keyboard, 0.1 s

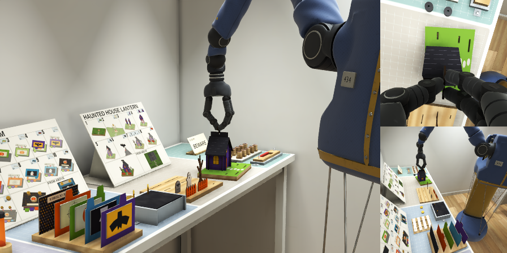R 114 369 2243, 5 100 -2, 93 -6 -36, 0, tips 0 -10 176, 15 10 177, -15 10 178. Base. Camera 551, 0 17 99, 100 0 0

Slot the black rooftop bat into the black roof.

> f2
